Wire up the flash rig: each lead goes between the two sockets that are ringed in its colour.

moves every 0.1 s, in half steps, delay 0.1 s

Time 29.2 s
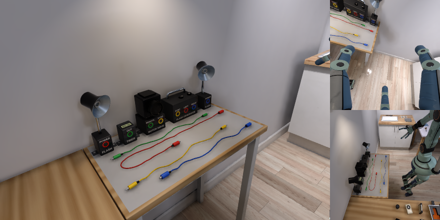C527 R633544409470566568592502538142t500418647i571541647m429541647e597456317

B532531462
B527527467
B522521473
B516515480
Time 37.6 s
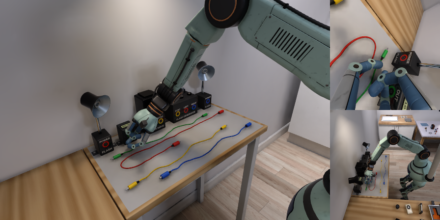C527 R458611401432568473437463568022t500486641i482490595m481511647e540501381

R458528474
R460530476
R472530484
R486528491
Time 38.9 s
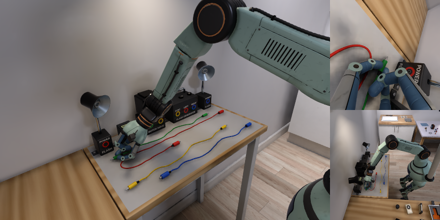C527 R448620395432569474437463568014t500486640i482490595m490507645e533509379

Rt500500497m506490497
Rt500499497m506489497
Rt500501496m506489496
Rt500504495m506489496
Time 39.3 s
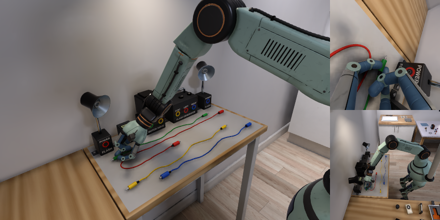C527 R448620395432569473436464568014t500484639i482490595m493505645e533509379

Rt500508494m507489496
hold
hold
hold
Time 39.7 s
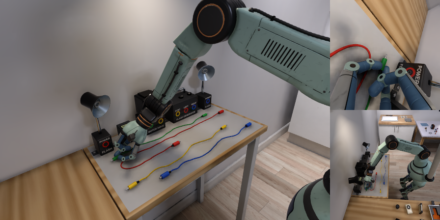C527 R448620395432569473436464568013t500485636i482490595m495506646e533509379

hold
R508476500500508502500
R515448501501518504500
R524432505503534505500
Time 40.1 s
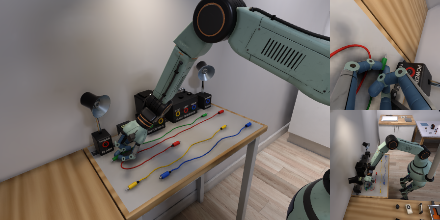C527 R448618395431568475438464570013t500485636i482490595m495506646e534507378

R530436508506548507500
R530456506507554505500
R528476504507554503500
R528492504506554501500
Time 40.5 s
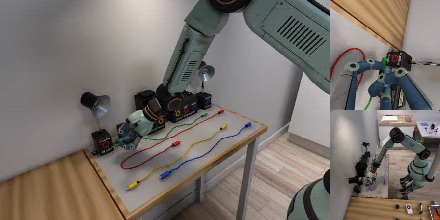C527 R454605397424565504469458585013t500485636i482490595m495506646e540489368

R526498505508556500500
R524498507508556500500
R524500509508558500500
R524504509510560498500
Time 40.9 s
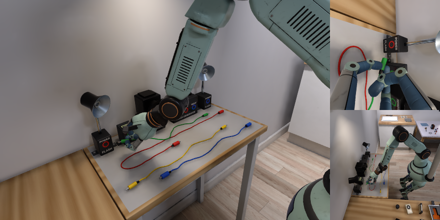C527 R460604400433564537505453588013t500485636i482490595m495506646e537486360

R522506510510562498500
R519508512512562497500
R517510515511562496500
R512512516511562496500
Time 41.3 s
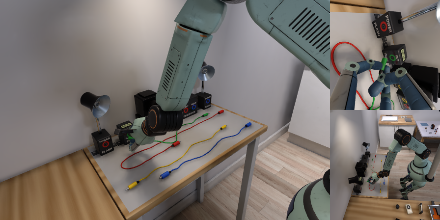C527 R465605402453562563536448577013t500485636i482490595m495506646e532488353

R506518517511562496500
R499520516509554496500
R493520514509542496500
R492516510505526497500
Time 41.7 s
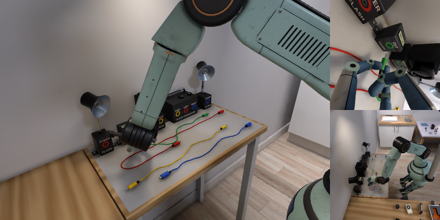C527 R468609406487558580563442552013t500485636i482490595m495506646e522498348

hold
hold
hold
R491498508499502504500
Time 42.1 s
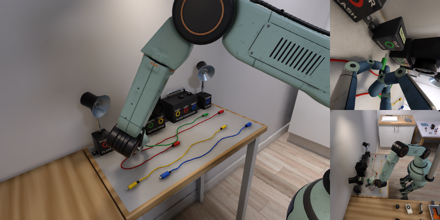C527 R468611407497556583567440543013t500485636i482490595m495506646e518504348

R484498514497504507500
R483498516496502509500
R484498514495502507500
R488498511
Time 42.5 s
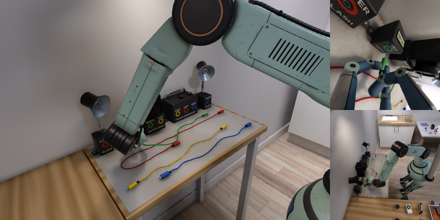C527 R465611409496558582570444543013t500485636i482490595m495506646e518504349

R491500508
R495500507
R495500507
R495500507500500502500
